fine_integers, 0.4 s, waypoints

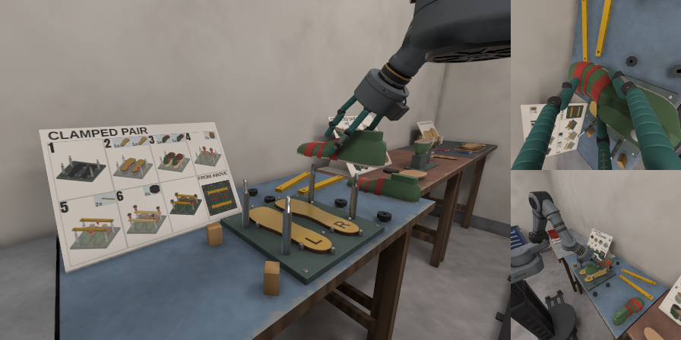R 526 -237 213, 63 -6 -77, -46 -83 -31, 69. Base. Camera 149 352 311, 76 -60 -26, -62 -79 0
52553,-23739,21314,-27068,8415,-9896,6853,0,0,0

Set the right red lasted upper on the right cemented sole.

52957,-15682,19357,-26999,8421,-9846,5557,0,-1,0
